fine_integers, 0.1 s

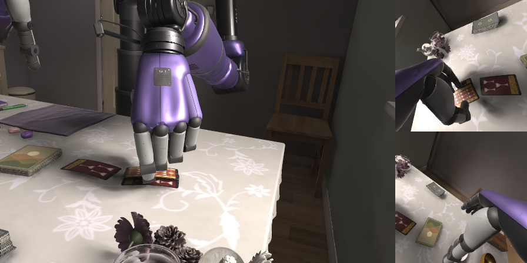R 747 80 963, 0 0 -100, 100 0 0, 168, tips 26 -18 216, 37 182 218, 7 183 219, -22 184 213, -49 181 180. L 688 412 776, -24 -13 -96, -85 -46 28, 30, tips 28 -43 200, 28 -122 202, 11 -76 130, -17 -70 116, -37 -68 104. Camera 1281 697 1079, -91 -27 -32, -31 95 7
74698,7964,96288,-22207,-22186,9,16800,2614,-1849,21619,3688,18234,21832,693,18310,21929,-2194,18379,21282,-4911,18072,18004,68759,41151,77640,24840,-14810,-2092,2984,2758,-4281,20042,2774,-12165,20234,1079,-7604,12992,-1740,-7037,11558,-3747,-6839,10438

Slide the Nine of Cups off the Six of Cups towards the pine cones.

74711,7967,96278,-22212,-22195,3,16800,2613,-1849,21619,3689,18233,21832,691,18310,21930,-2195,18379,21282,-4911,18071,18005,67720,40772,77641,24840,-14810,-2097,3032,2728,-4192,19972,2766,-12122,20231,1073,-7610,13011,-1752,-7041,11574,-3651,-6835,10397
